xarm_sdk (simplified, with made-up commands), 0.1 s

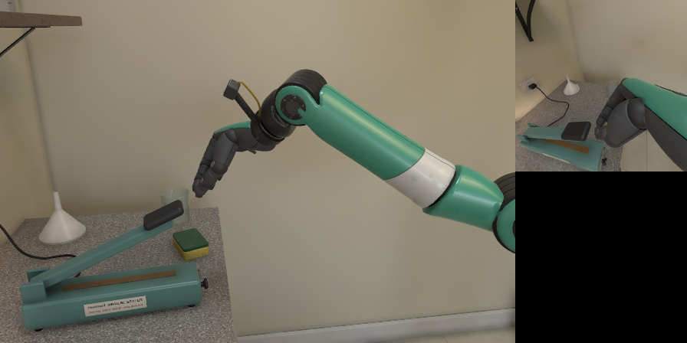R 785 -364 242, 57 7 -82, 10 -100 -1, 0, tips 22 47 152, 25 67 154, 9 54 92. Camera 782 375 530, -13 -93 -34, -99 14 0
arm.set_servo_cartesian([785.1, -363.5, 241.7, -179.2, -35.0, 5.2])
arm.set_gripper_position(0)
arm.move_thumb(21.6, 47.4, 151.9)
arm.move_index(24.9, 66.7, 153.7)
arm.move_middle(8.8, 54.3, 91.5)

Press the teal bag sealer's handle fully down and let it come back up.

arm.set_servo_cartesian([820.6, -359.6, 260.0, -179.5, -35.0, 5.5])
arm.set_gripper_position(2)
arm.move_thumb(22.1, 50.0, 151.4)
arm.move_index(24.9, 64.6, 153.2)
arm.move_middle(8.8, 54.3, 90.2)
